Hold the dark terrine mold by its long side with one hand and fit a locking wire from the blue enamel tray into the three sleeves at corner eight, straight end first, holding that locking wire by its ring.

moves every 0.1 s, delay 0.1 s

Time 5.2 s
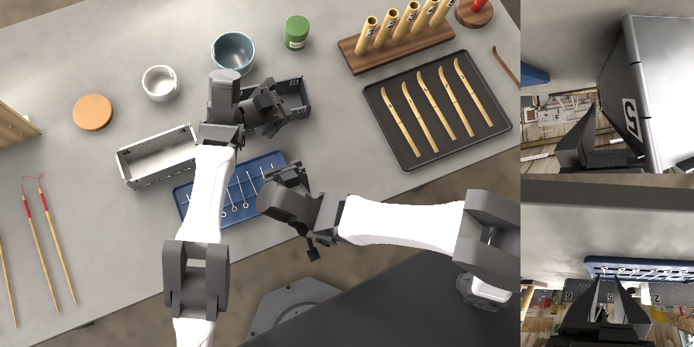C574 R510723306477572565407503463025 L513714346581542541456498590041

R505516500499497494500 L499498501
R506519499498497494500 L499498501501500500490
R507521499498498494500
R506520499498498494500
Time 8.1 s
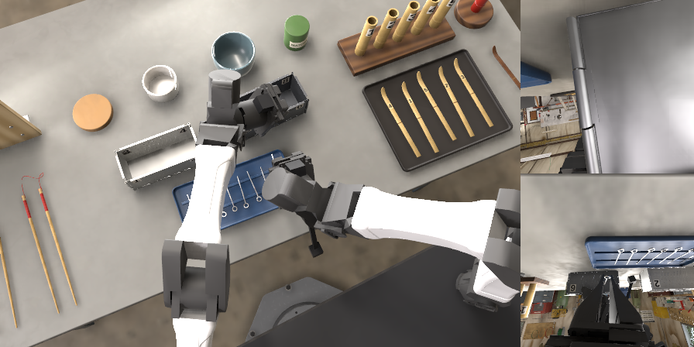C574 R511715308473573563406496465010 L513714345582541540457496590004

R514460506476516514500 L516476472501515497500
R516467506475516513500 L516477472502515497500
R516478506473516510500 L516482474501513497500
R515487508472516508500 L515486477501512497500
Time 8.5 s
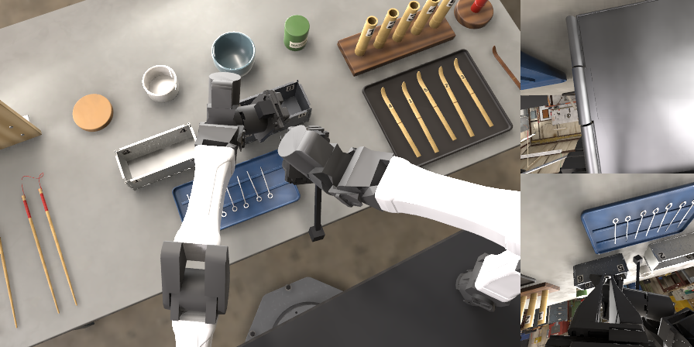C574 R513703313471578555404478482010 L514714341585542533465496594004

R512487510472517509500 L514487480
R511489512472517509500
R511492513472517509500 L512487486499506498500
R511493514472518509500 L511487487
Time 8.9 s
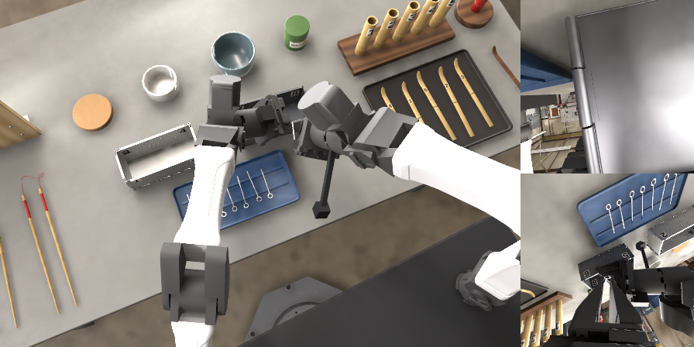C574 R517696320470586541406465505010 L515714337587541528472495596004

R509491515473518510500
R507490517473518511500
R506491519474518511500
R505492520474518511500
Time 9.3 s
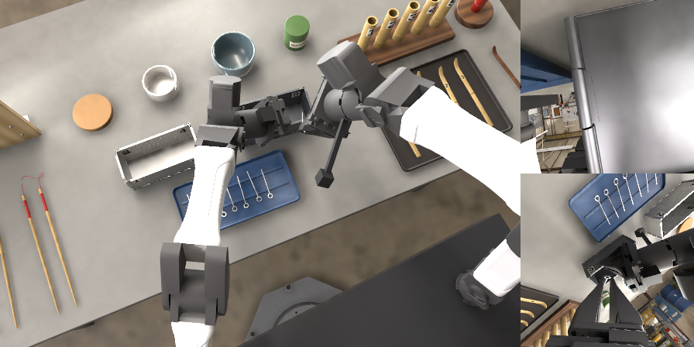C574 R520692327468590529413460528010 L515714337587541527473494596004

R505494520474519511500
R504495520473519511500
R504496520473519511500
R504497521473519512500
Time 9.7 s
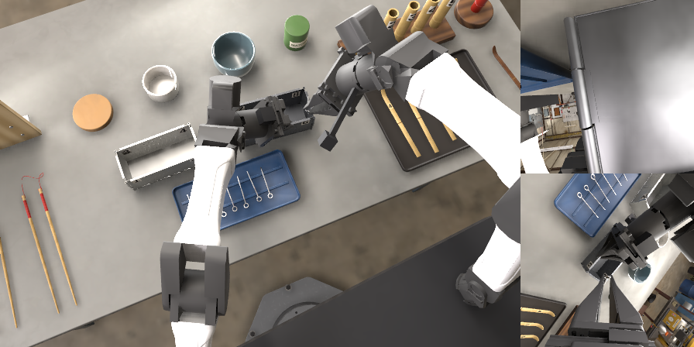C574 R522689336462591518423458549010 L515714337587541527473494596004

R503497521474520512500
R503498520474520512500
R502498520474520512500
R501499520474519512500
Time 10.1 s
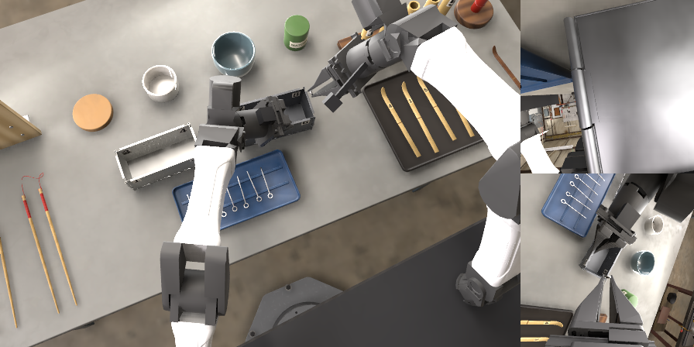C574 R523688344455589507438463569010 L515714337587541527473494596004

R501500521474520512500
R501502521474520512500
R500502523475519513500
R498503524477519514500
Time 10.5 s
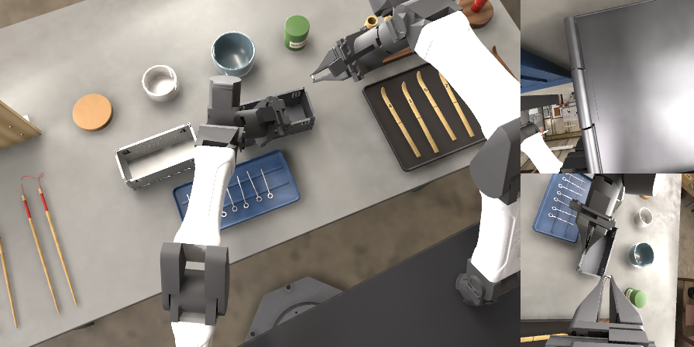C574 R524687351446584500454471584010 L515714337587541527473494596004

R499507521477519514500
R500511516476519513500
R500509513478517512500
R499509511481515511500
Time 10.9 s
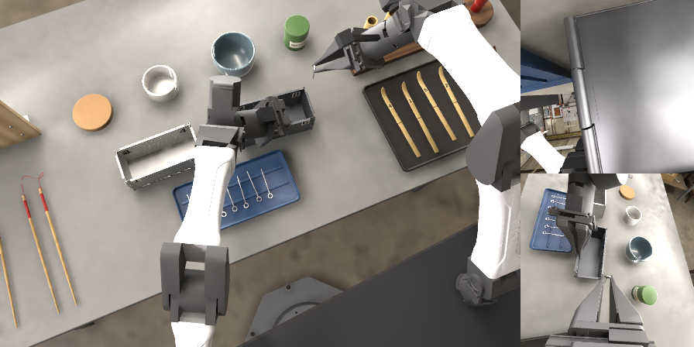C574 R525688356437578494471484594010 L515714337587541527473494596004

R499509509
R499509507
hold
R500509505495503503500
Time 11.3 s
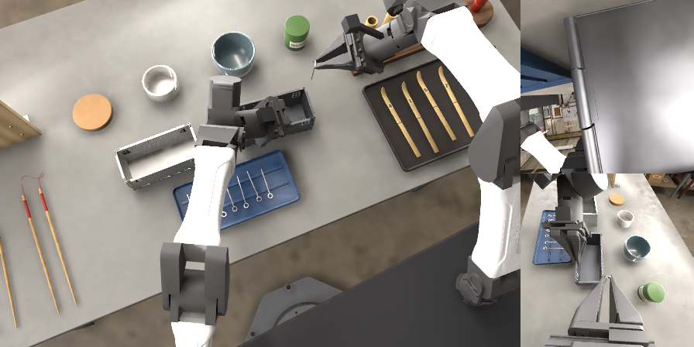C574 R524687358431572492482494598010 L515714337587541527473494596004

hold
hold
hold
R497519502497501499500 L504492495499501499500
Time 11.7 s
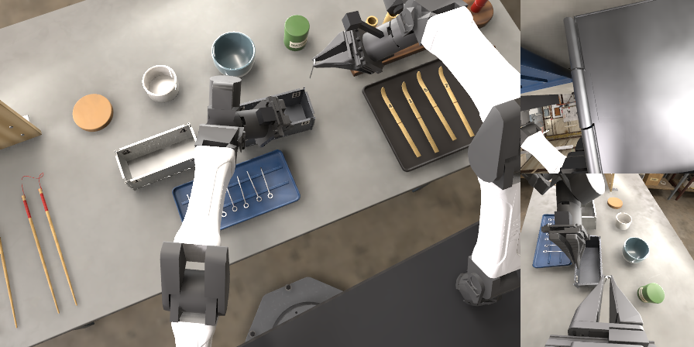C574 R524687358430571492483495598010 L515714337587541527473494596004

R493526500497500497500 L500497500500500500500
R490533499496500496500 L498498502
R489539499495500495500
R490540499 L499497501501500500500
R490536498495500495500
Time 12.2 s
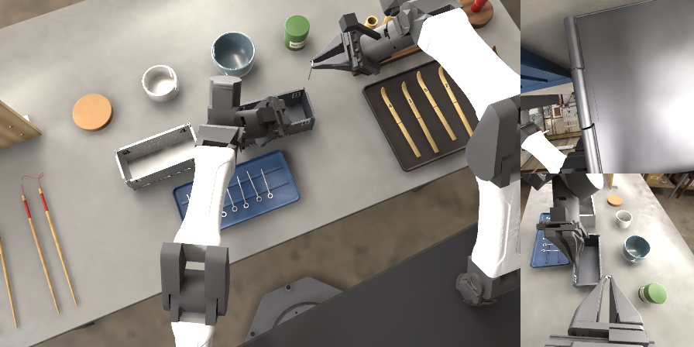C574 R522690358430571490483497598010 L515714337587541527473494596004

hold
R495522500
hold
hold
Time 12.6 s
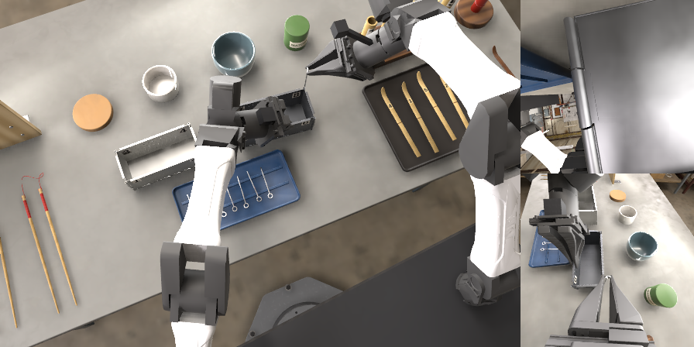C574 R521694358432572488482499598010 L515714337587541527473494596004

hold
hold
hold
R496509500499500500500
R496504499498500502500
R496503499
R496502499
hold
R496503499
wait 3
R497506499498500500500
R498509498498500499500
R499512498498500498500
R499513498
R499515499497500498500
R498517499
R499518498
R499520498496500498500
R499521498
R499523498496500497500
hold
hold
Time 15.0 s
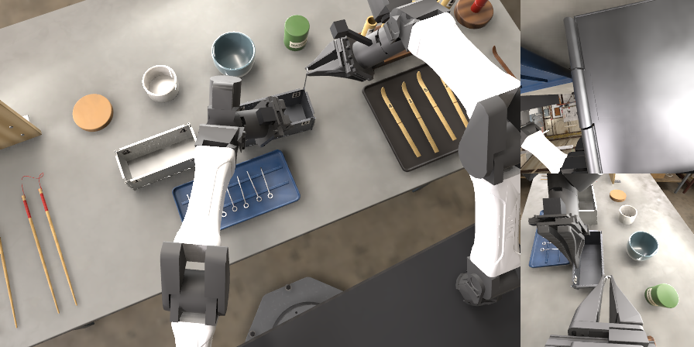C574 R521695358432572488482500598010 L515714337587541527473494596004

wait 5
R499520498496500498500
R499521499
R499516500499500498500
R498511501503500498500
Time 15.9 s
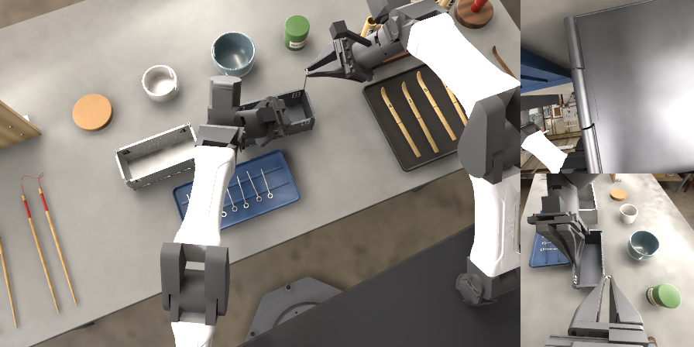C574 R521696358432572487482501598010 L515714337587541527473494596004

R499515500503501497500
R500523500503501496500
R501536499500501494500
R502547498497501493500
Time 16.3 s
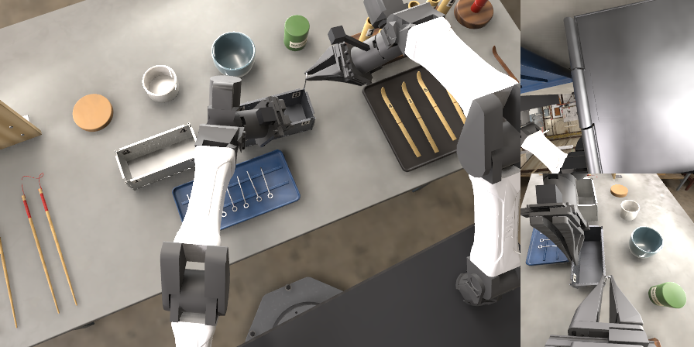C574 R521700357433573487482501598010 L515714337587541527473494596004

R502552496496501493500
R502558495494501493500
R502556495
R502548495495501495500
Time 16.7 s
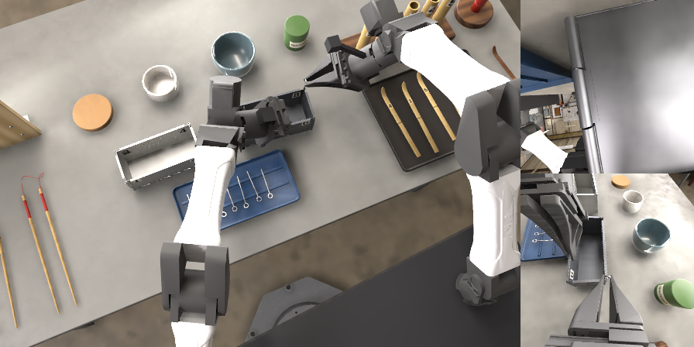C574 R521708357434574487483502598010 L515714337587541527473494596004

R501537496497501497500
R500529497498501498500
R500530497
R500531497
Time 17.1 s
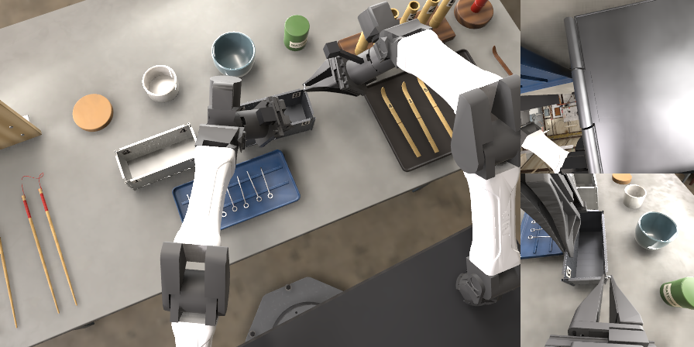C574 R521712357433573486483503598010 L515714337587541527473494596004

hold
R501531497498501495500
hold
hold
hold
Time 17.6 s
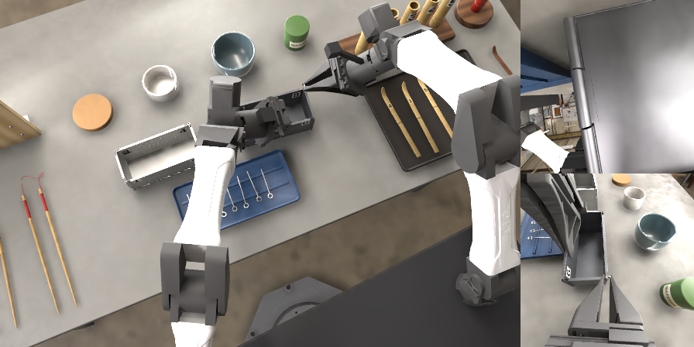C574 R521712357432572487483502598010 L515714337587541527473494596004

R500527497498500496510
R499524497
R499523494497500496500
R500519494496500497500 L500498501501500500521
R505500497498500498500
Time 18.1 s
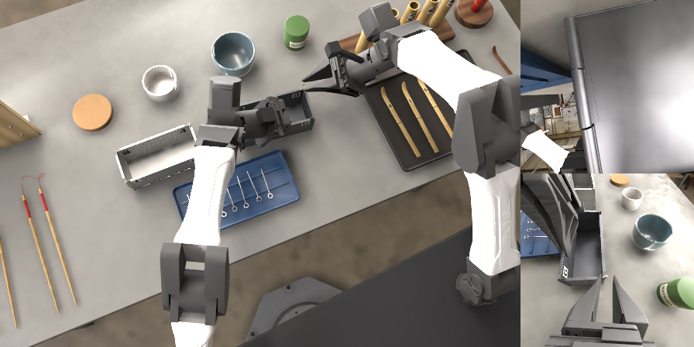C574 R521712358432572488483500599020 L515714337587541527473495596004

R511477500500500500525
R520454502501500501500
R527435502502499502500 L500495502502500500507
R528426503 L498480503505500500500
